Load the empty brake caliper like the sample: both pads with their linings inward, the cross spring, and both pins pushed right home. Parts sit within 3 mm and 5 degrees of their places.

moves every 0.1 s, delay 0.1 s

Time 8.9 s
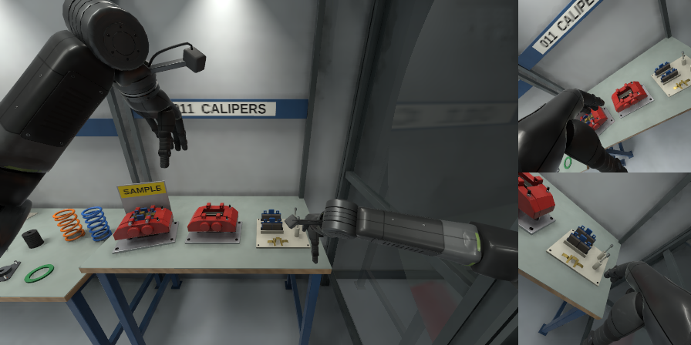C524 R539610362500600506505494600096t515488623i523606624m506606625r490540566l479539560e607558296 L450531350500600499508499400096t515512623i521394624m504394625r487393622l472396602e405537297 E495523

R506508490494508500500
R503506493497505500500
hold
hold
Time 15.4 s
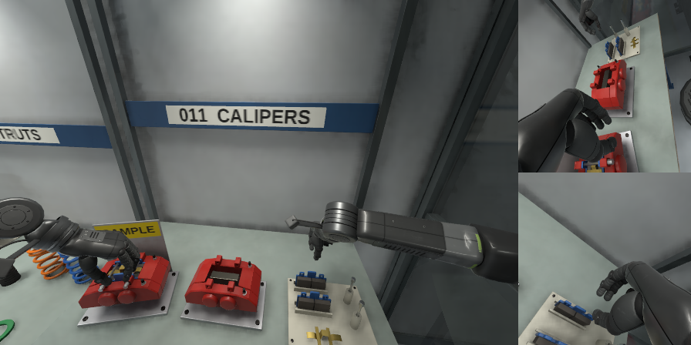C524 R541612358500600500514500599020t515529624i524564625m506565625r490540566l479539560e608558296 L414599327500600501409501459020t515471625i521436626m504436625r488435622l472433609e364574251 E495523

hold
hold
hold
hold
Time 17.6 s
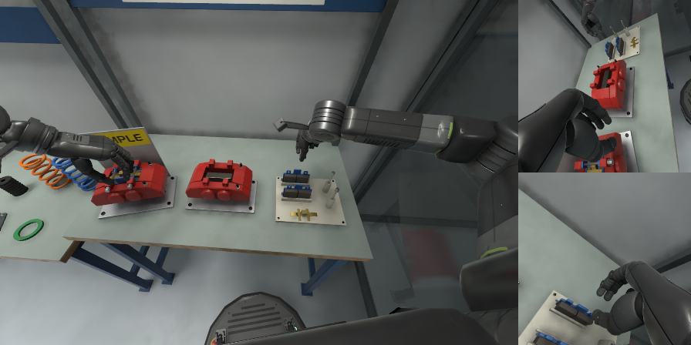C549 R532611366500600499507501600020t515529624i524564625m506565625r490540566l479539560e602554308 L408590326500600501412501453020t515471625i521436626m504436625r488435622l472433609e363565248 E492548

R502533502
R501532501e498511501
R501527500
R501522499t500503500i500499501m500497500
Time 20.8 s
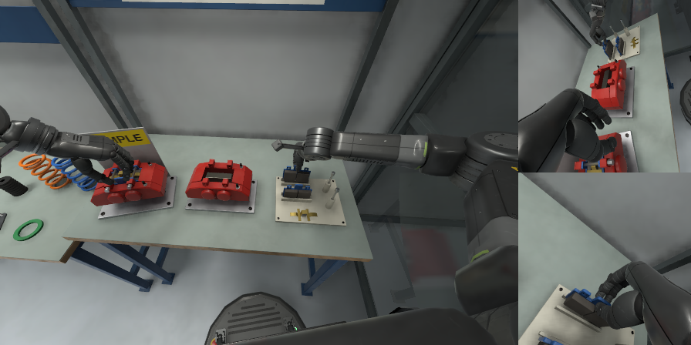C549 R532623367500600500507500600000t516541623i523556625m506556625r490542556l478541551e601559308 L408590326500600500412500453020t515471625i521436626m504436625r488435622l472433609e363565247 E492548

R473451496e484479512
R468451495501500500500e480478514
R465454495e474480516
R463462494e471483516
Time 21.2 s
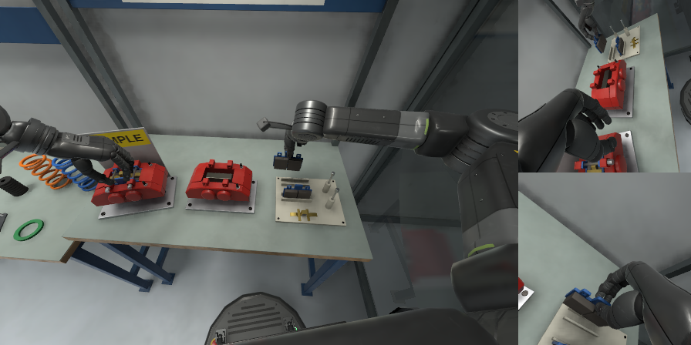C549 R521604366500600501507499600000t516541623i523556624m507555625r490543556l478542551e595551312 L408591326500600500412500453020t515471625i521436626m504436625r488435622l472433609e363565247 E492548

R460468494e467484516
R457478493501500500500e462488516
R454486493e459491515
R451494493e455496514
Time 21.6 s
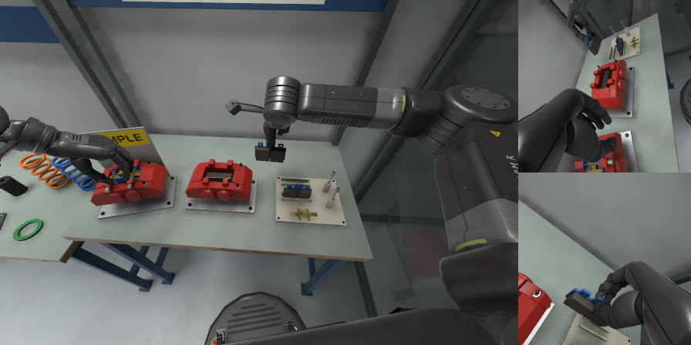C549 R504593363500600502507498600000t516541623i523556624m507555625r490543556l478542551e582545319 L408590326500600501412501453020t515471625i521436626m504436625r488435622l472433609e363565247 E492548

R449498493501500501500e452499512
R448500492e451499509
R448501492502500501500
R448501492
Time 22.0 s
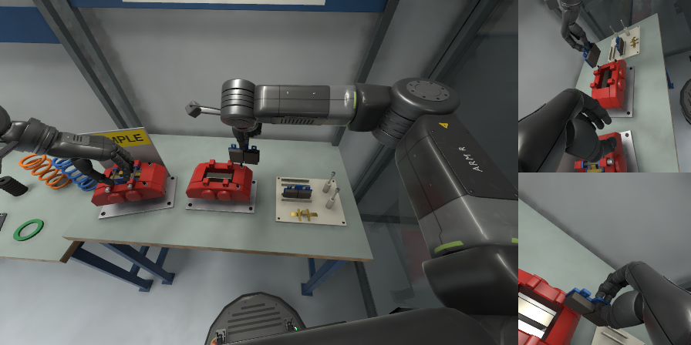C549 R480594361499600503507497600000t516541623i523556624m507555625r490543556l478542551e558545324 L408591326500600501412501453020t515471625i521436626m504436625r488435622l472433609e363565247 E492548

R448502492501500500500
R460500493501500500500
R480499496
hold
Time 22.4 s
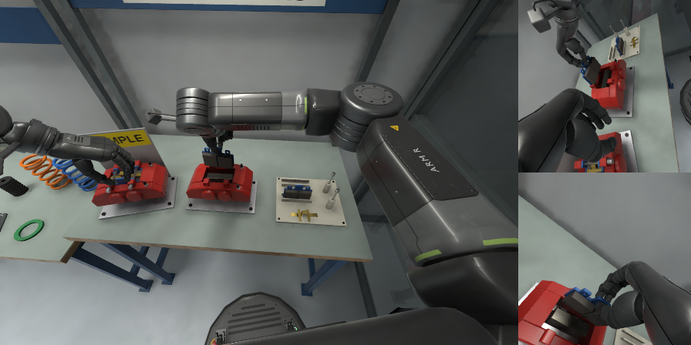C549 R464595358500600504507496600000t516541623i523556624m507555625r490543556l478542551e543546324 L409591326500600500412501453020t515471625i521436626m504436625r488435622l472433609e364565247 E492548

R503497500
hold
R501498499
R501504499500497499500
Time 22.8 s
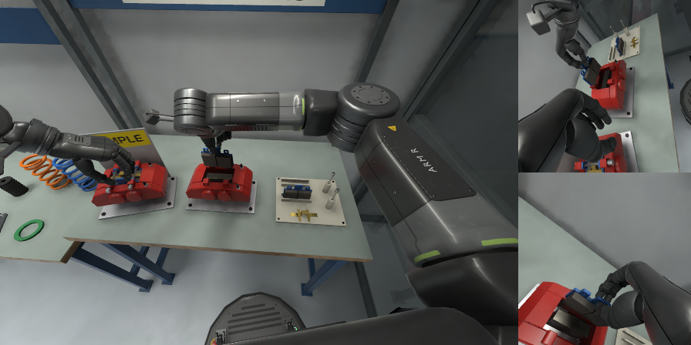C549 R464595359499600504507496600000t516541623i523556624m507555625r490543556l478542551e542546324 L408591326500600501412501453020t515471625i521436626m504436625r488435622l472433609e363565247 E492548

R502509501499495498500e501501500
R502511502 Le500502501
R502509503499499499500
R502510502
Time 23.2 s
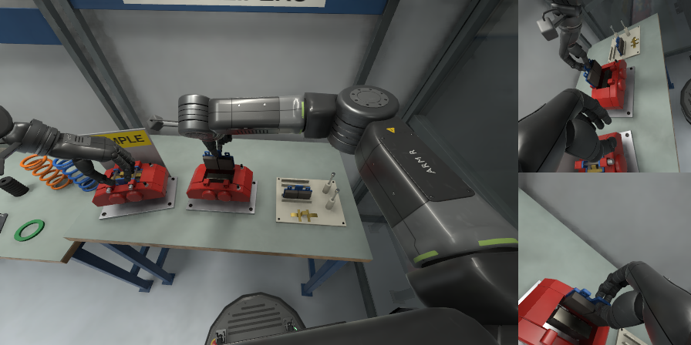C549 R464599360501600503503497600000t516541623i523556624m507555625r490543556l478542551e543547324 L408591326500600501412501453020t515471625i521436626m504436625r488435622l472433609e363564247 E492548

R501506502
R501508500
R501508499e497503500
R502505499e498501500
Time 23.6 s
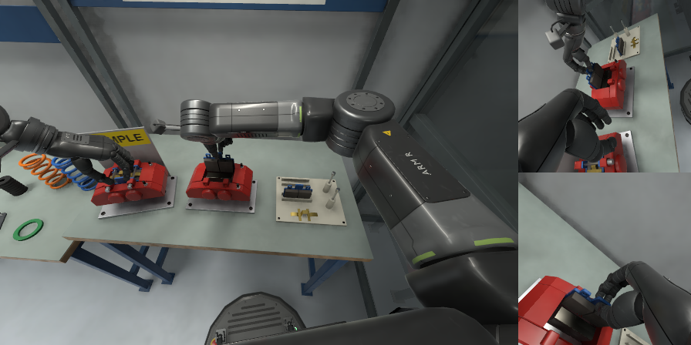C549 R464603360502600503502497600000t516541623i523556624m507555625r490543556l478542551e542550324 L408590326500600501412501453020t515471625i521436626m504436625r488435622l472433609e363565247 E492548

Re498500500
Rt502515494i499494498m499492496
hold
hold
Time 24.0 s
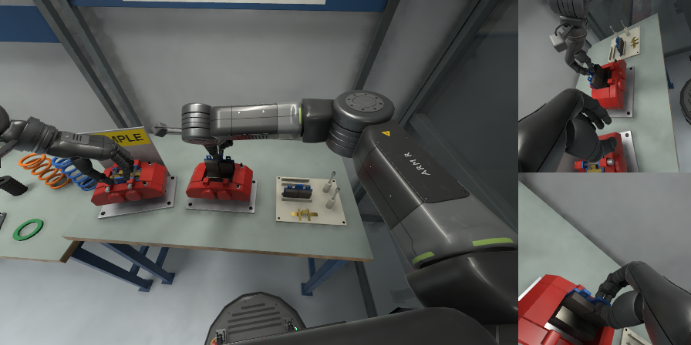C549 R464604360502600503503497600000t516541623i524556624m507555625r490543556l478542551e542550324 L408590326500600501412501453020t515471625i521436626m504436625r488435622l472433609e363565247 E492548

hold
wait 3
R501503500
R501509500
R501515499499500500500
